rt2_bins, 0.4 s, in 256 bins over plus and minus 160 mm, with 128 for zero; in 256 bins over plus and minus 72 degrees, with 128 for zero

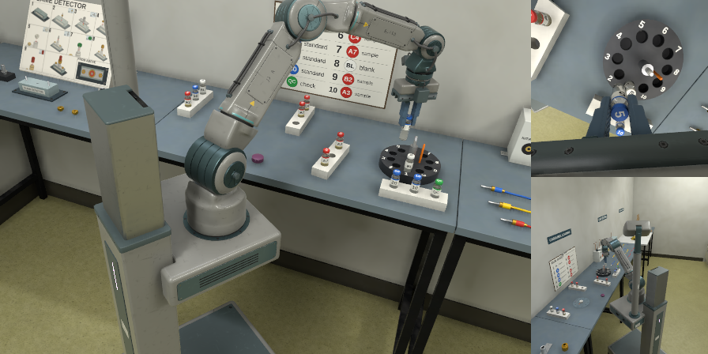R 634 -67 1027, 0 0 -100, 93 -36 0, 21. Base. Camera -390 -806 1651, 49 66 -57, 82 -57 5

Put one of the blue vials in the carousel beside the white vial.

0 128 127 81 128 128 128 255 128 128 128
